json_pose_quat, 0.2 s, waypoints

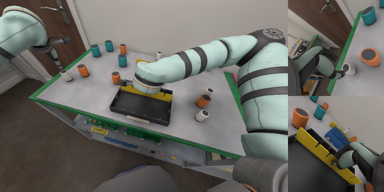R 486 -142 73, 4 2 -100, 84 -54 3, 0, tips 12 34 103, 18 43 106, 1 44 104. L 699 228 112, 0 0 -100, -87 -49 0, 42, tips 12 -13 104, 18 -67 105, 4 -67 105. Base. Head -17 38. Camera 218 -25 413, 56 -23 -79, -28 -96 8
{"right": {"position": [0.486, -0.142, 0.073], "rotation": [0.003, 0.876, 0.482, 0.022], "gripper": 0.000, "thumb": [0.012, 0.034, 0.103], "index": [0.018, 0.043, 0.106], "middle": [0.001, 0.044, 0.104]}, "left": {"position": [0.699, 0.228, 0.112], "rotation": [0.001, -0.862, 0.506, 0.002], "gripper": 0.042, "thumb": [0.012, -0.013, 0.104], "index": [0.018, -0.067, 0.105], "middle": [0.004, -0.067, 0.105]}, "base": [0.000, 0.000, 0.000], "head": [-0.298, 0.655]}

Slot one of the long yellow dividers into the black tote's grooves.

{"right": {"position": [0.484, -0.141, 0.062], "rotation": [0.024, 0.875, 0.482, 0.030], "thumb": [0.018, 0.062, 0.088], "index": [0.015, 0.021, 0.094], "middle": [0.004, 0.037, 0.101]}, "left": {"position": [0.700, 0.227, 0.113], "thumb": [0.012, -0.012, 0.104]}}
